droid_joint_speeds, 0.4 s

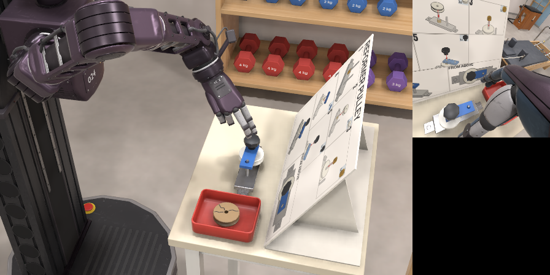R joints 137 25 -134 125 81 -66 151, 471 -92 167, 18 28 -94, 62 -78 -11, 81, tips 12 -11 103, 20 90 104, 6 90 106, -8 34 55, -18 33 50. Torso joints 572. Base. Camera 643 -1116 1063, -17 72 -68, 98 21 -3

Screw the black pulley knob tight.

[-0.02, 0.93, 0.15, 0.51, -0.65, 0.08, -0.42, 0.00, 0.000, 0.000, 0.000, 0.000, 0.000, 0.000, 0.000, 0.000, 0.000, 0.000, 0.000, 0.000, 0.000, 0.000, 0.000, 0.001, 0.000, 0.000, 0.000]
